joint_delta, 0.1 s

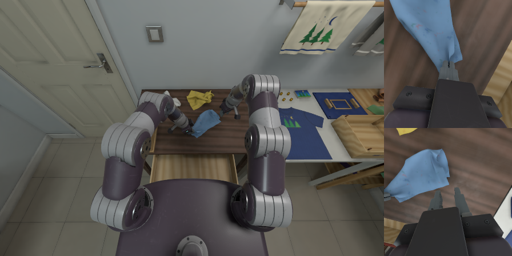R joints 4 60 6 77 17 25 -46, 598 -199 886, 22 11 -97, 46 -89 1, 31. L joints -14 51 41 62 57 24 -114, 506 1 815, 11 -38 -92, -97 -25 -1, 2. Torso joints 766. Base. Head 0 57. Camera 14 -1 1628, 54 0 -84, 0 -100 0

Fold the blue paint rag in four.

R505494510505518516398500 L507464540518530485473498 B500500500
